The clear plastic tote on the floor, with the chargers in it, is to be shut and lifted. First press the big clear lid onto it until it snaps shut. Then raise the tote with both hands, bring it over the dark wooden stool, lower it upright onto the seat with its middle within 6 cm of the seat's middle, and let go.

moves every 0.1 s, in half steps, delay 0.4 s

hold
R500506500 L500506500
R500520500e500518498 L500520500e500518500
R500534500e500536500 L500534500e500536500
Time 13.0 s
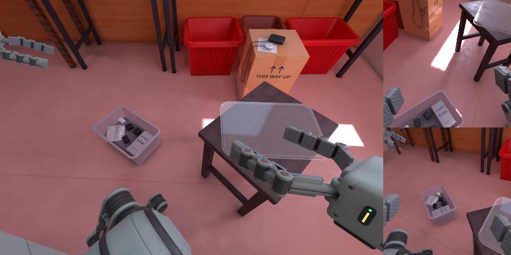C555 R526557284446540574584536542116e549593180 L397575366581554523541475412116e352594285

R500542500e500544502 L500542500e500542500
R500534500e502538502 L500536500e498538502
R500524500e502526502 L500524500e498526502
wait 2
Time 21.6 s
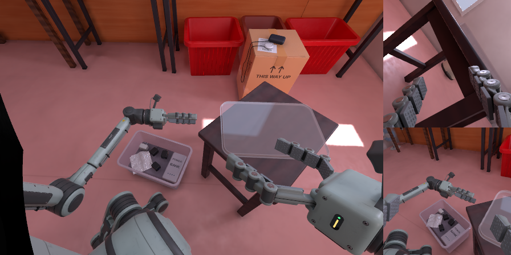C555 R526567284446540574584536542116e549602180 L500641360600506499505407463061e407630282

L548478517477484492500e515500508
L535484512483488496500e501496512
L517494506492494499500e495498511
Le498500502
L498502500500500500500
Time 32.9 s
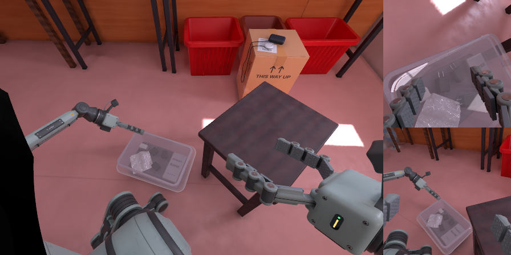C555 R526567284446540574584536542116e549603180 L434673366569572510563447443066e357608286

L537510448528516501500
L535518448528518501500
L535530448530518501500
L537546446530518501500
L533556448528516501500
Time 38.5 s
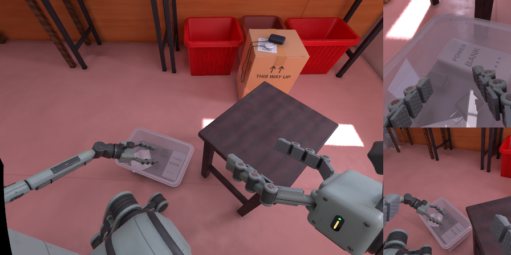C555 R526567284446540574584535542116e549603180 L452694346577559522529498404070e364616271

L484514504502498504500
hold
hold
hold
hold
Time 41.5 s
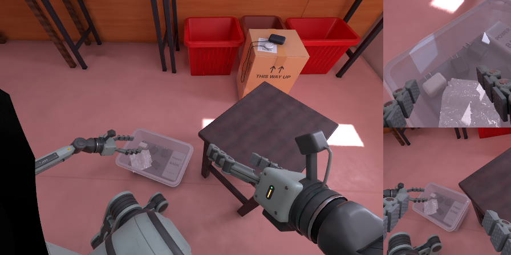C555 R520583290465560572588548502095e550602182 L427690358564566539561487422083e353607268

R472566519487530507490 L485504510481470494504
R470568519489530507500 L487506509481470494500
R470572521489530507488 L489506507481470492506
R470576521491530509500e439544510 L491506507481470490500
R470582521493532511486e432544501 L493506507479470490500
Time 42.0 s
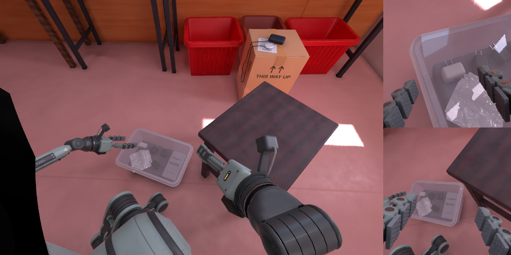C555 R513599295480570569581551471081e544608188 L419691362554571546581473448083e353607267

R470586521495532513500 L494506505479472490500
R470590523497530514484 L494506505479472488503
R472594523498528516500e444528484 L494508505479472488500
R476596521498524516483e505500489 L494508503480474486500
R482596518500522518500e556474496 L494506503480474486500
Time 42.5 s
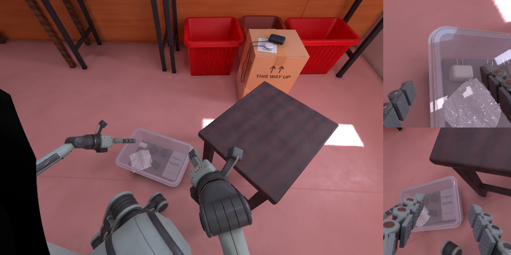C555 R505619301494575566563554444059e529619192 L416692364546576546589459478089e359612263

R488598517500522522482e565466503 L492508503478474484504
R494600515499518526500e530484499 L492508503478476484500
R497600514499516528483e491506493 L490508505480476482500
R497600514497514530500e477514492 L488510505480476482500
R501598514497512530486e488506503 L486512505478478482504
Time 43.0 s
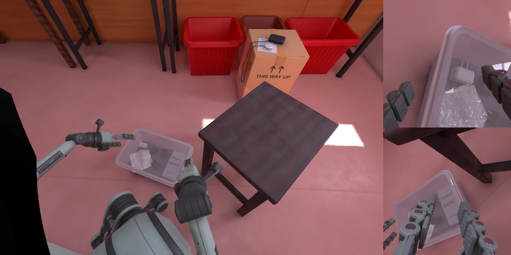C555 R498645308499576565538560430032e524622190 L414694365544579542584447511092e364616263

R505594514497512530500e501498512 L485512506478478480500
R507584513497512528500e518488522 L485514506482480480500
R507550507498508518500e535478524 L490508503489488489500
R506516503e543472522 L496502500
R504500500500500502500e542470520
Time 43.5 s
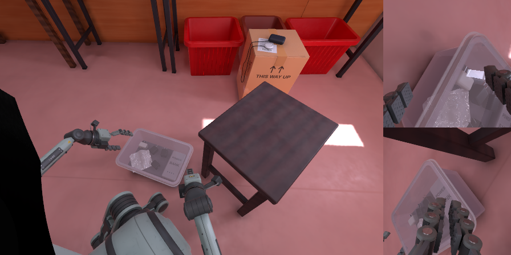C555 R496672312489576564511565425004e525621191 L411696366549579536568439540100e367618266

Re540470520 L500502500500500500500
R504520504497502508500e527478523 L494506503495494494503
R503554510494508521500e504490534 L486516505486486485500
R500578516493512527500e488498543 L483526506482482480500
R498584518491514527500e479500552 L483534508480480478500
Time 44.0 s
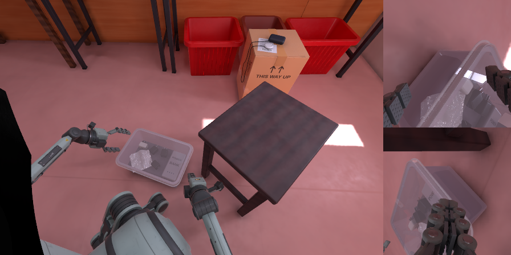C555 R497684314482575564497565424000e533616196 L409698367553578534558438553100e368619268

R494580521491516525500e472502561 L489548507476480480500
R491574525490518521500 L500566504474482483500
R487566528492514515500 L514572501477484488500
R485552532497508506500 L528564495483488496500
R487540530e441508548 L531550491492494499500
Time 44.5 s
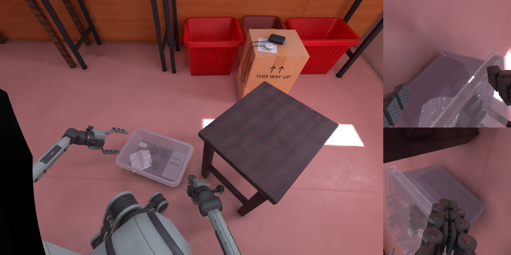C555 R497699317474574562480558421000e533613207 L406704368559574531542439567103e371620273

R488530523e450504539 L525532489
R494518515 L515516492
L506508497498500502500
L502502500
hold
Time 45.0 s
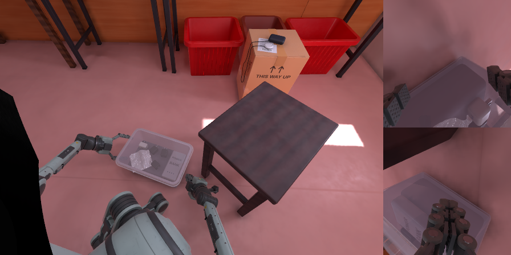C555 R493715324471574561465551421000e520615222 L410720368564573525527448581103e382623286

hold
R492500505 L510500497
R483498508 L519498492
R477498508 L523498490
R479498508 L521498492e510506483
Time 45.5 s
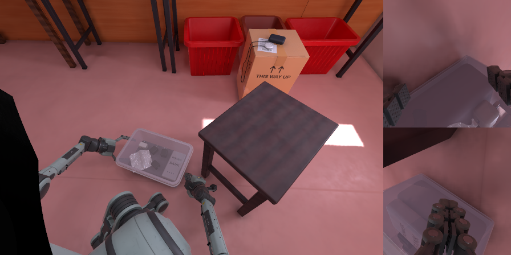C555 R492717326471574561465551422000e515616225 L412722367563574525527449582103e383623287

R481498508 L519498492
R479498508 L523498492500500498497
R477498506500500502500 L523500492500502498508
R477496506
L521500492
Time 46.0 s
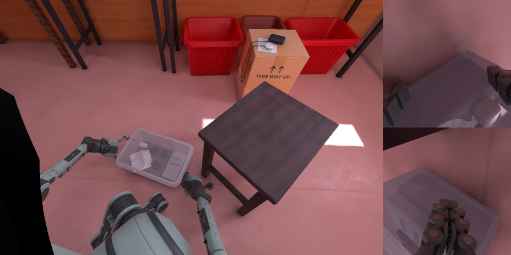C555 R489717328472574561465552422000e513615227 L416722365562574525527449582103e384624283

hold
hold
hold
hold
hold
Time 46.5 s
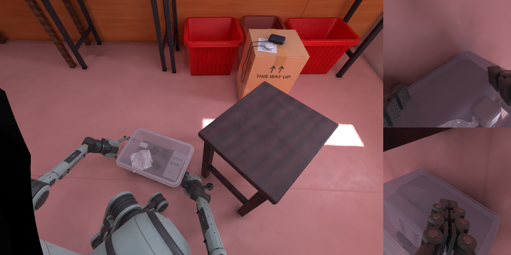C555 R489717328473575561465551422000e514615228 L416722365561575526527449582104e384625282

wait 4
R477486508e507492509 L521490492499502494510
R477474508502496504500e523484510 L521480492
R473458509e539478506 L519466494
R471446507505496506500 L517456494
R470438505507496507500 L517450494
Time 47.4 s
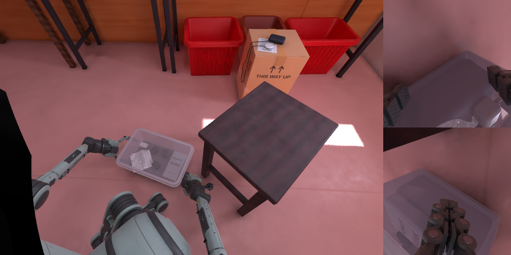C555 R489717328473575561465551422000e514615228 L416722365561575526527449582103e384625282

R474434505507496507500 L517448494500502496490
R475438507507496507500 L516450496
R475446509509496507500 L516458496
R475464509 L516476496
hold
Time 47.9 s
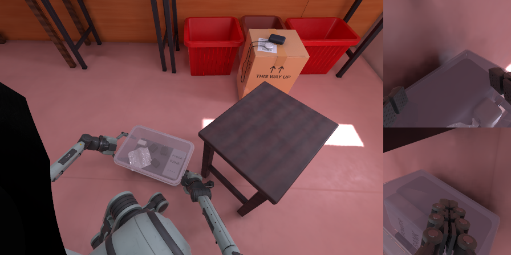C555 R489710328473574561466552422000e524610227 L417713365561574526528449581113e379624276

L517496494
L517496494
hold
hold
R473472513 L518484500
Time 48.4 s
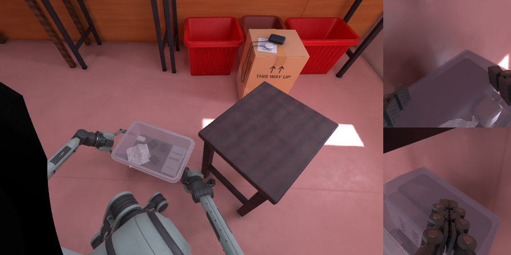C555 R489701328472573563466553423000e529610221 L417705365561575526528449581105e375622273

R471456515504500504500 L521468504497502494500e502500500
R472436517504502504500 L521448512497504494500
R472422517505502506500e510500485 L526434515497508494500
R472406517505504506500e515496486 L528418521499510494500
R472396517505506506500e512500485 L531410523499512494500
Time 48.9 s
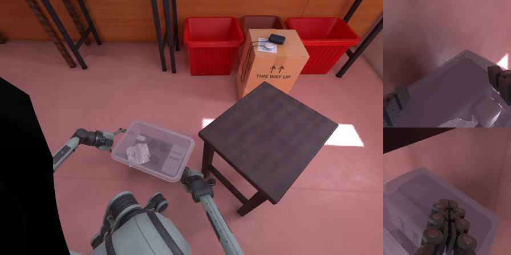C555 R489699328472573563466554423000e529610221 L417703366561575526528449581104e374622272

R469392515505508508500e509500487 L533404527499514494500
R471394513505510508500e505500491 L535406524497514494500
R473392513507510505500e502498498 L537404522497514494500
R473394513507508505500e502496504 L539404522497516494500
R476394517507508505500e503492512 L539404522499516494500
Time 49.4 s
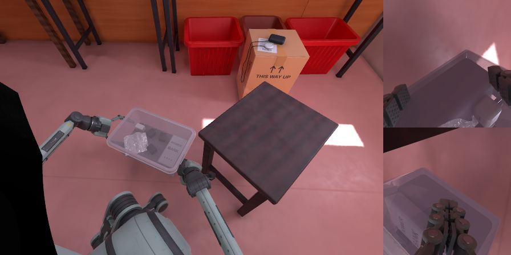C555 R489679329478573564460553425000e532611214 L420683372563575521534449579105e369619276

R478396518505508506500e502490520 L538406520497514494500
R480394522507506507500e505486528 L538404520497512494500
R482394524507504507500e505482532 L540404520499512494500
R487394528507502505500e506476538 L540406520499510494500
R489394529507500505500e506472542 L542404518497508494500
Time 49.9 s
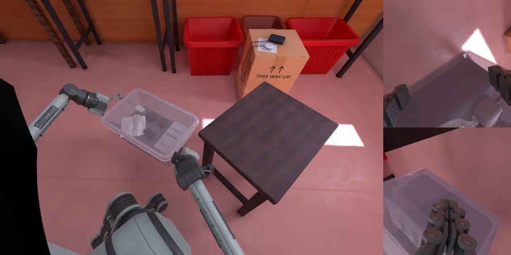C555 R489654330487574566451553431000e535610212 L425658380565575513543450575105e364612289

R497396530507500505500e510468541 L546406515497508494500
R503398530e512464537 L552408515
R513402529507498505500e516462533 L560410512499506494500
R523406526e519462526 L567414507
R536416520e524464514 L578422498497504494500
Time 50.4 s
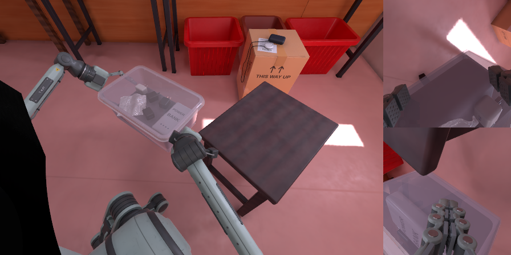C555 R491629333491574567446553435000e538604220 L431634388566575508548450572105e363605303

R546426513506498503500e526466501 L590432493497504494500
R555442504e529472485 L601446483499506494500
R562454497506498503500 L606460477499506494500
R565468491 L609472470
R567476487506498503500 L611482466499506494500
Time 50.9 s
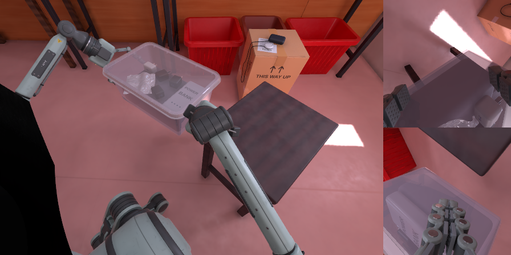C555 R504607337492574567445553436000e545593225 L446612393566575506550450571106e367597318

R567484483506498503500 L613488462499506494500e555514522
R569490483506500503500 L610492460497506494500e562520520
R568494481 L610496458497506494500
R566496479506498503500 L610498458499506494500
R566498479506500503500 L612500458499506492500
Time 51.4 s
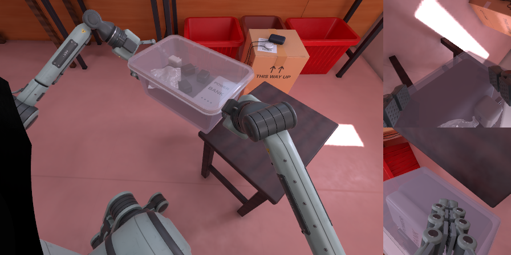C555 R527600331494573568443553437000e554587216 L470605390566575504552450570105e376593328

R566500479 L610502456499506492500
R566500479504498504500e512490461 L610504456497506494500
R566500479504500504500e510490465 L610502456497506494500
R566500481e507494469 L610502456499506494500
R566502481506500503500e505496471 L610504456499506494500
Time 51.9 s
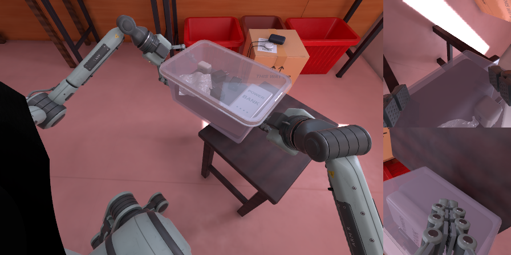C555 R551601322496573568441554439000e560586202 L496607382567575502554450568105e392596333

R566500481506500503500 L610502456497506494500
R567498483506500501500 L608500456497506494500
R557498488506500501500 L598498459499506492500
R545496491504500502500 L585498465499506494500
R530494497 L569496469
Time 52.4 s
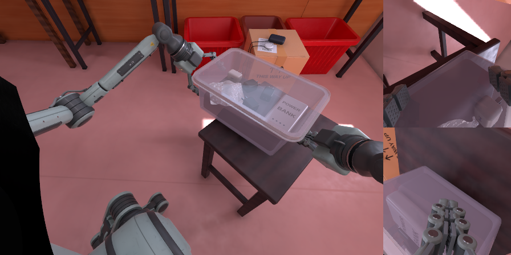C555 R574603312498573568439553441000e563583191 L521609375566575500556450566105e412598335

R516492502506498501500 L553494472497504494500
R501492510 L534492478
hold
hold
hold
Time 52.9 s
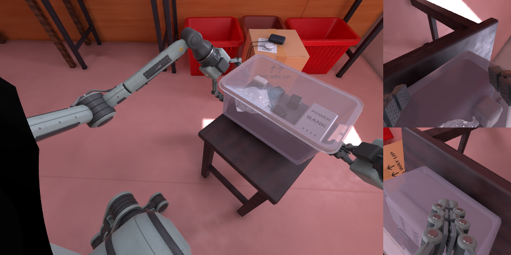C555 R591605306500573568438553443000e564581186 L540611369566575498558450564105e429597334

R479502514 L514504482499502494500e505516487
R479516512508496501500 L512516481501502494500
R479526512 L512522481501502494500
R479522514508496503500 L512518481
R479514514 L512514481
R481508514 L514508482
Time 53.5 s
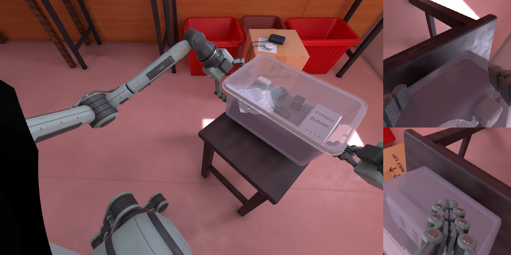C555 R592606305501573569438554443000e564581185 L542612369567574498558449564105e431598333

R482498516 L514500482
hold
hold
R489498509 L507500491
R496498500 L498498498
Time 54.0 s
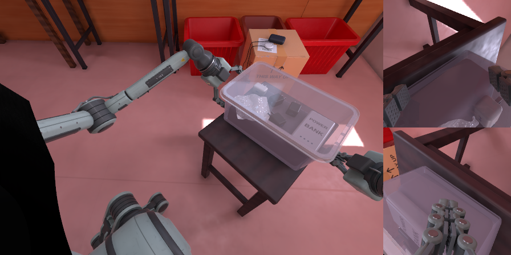C555 R592613304501571570438555445000e562585183 L541618368568573499558448563106e429601331

R505494489 L488496505
R514488476502498500510 L479492514500500498503
R524482459500500500508 L464484524
R529474447500500500528 L453476529500500500507
R530462439 L445464528
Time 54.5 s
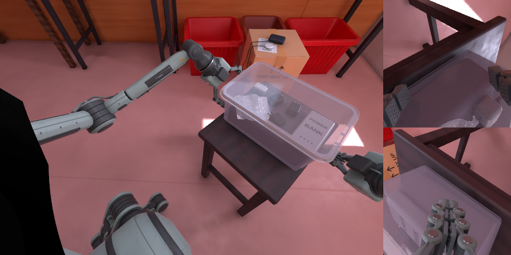C555 R592613304499570571438555445000e562585182 L541618368568573498558448563104e428601331

R525456435500500500540 L438456525500500500511
R523452435498500500540 L434450525
R520456440498498500540 L436452523
R517464450500500500531 L448460518
R512474465 L463472512
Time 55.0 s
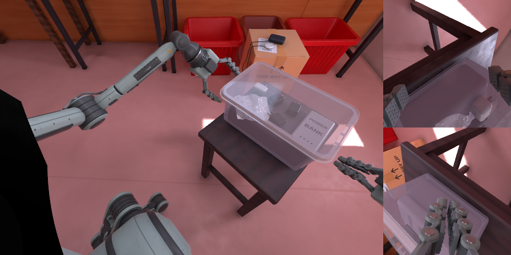C555 R598607293499569572438556445007e563581173 L531612374569572498557447563109e421599334

R506486481 L483484506
hold
L500500502
hold
hold
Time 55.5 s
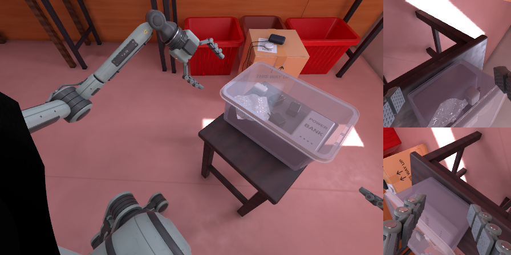C555 R602596278499570572438556445060e563575162 L516601379569572498557447563115e411595338

hold
hold
hold
hold
hold
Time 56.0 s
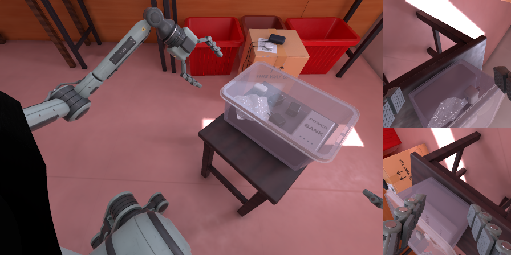C555 R603595277499570572438556445060e563575162 L515600380569572498557447563115e410594338

hold
hold
hold
hold
hold
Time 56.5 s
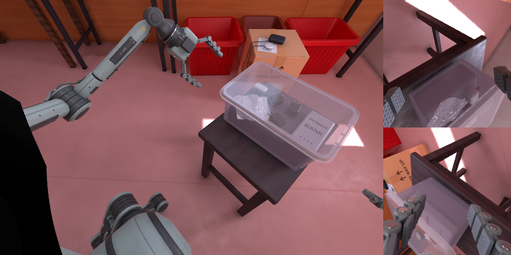C555 R603595277499570572438556445060e563575162 L515600380569572498557447563115e410594338

done
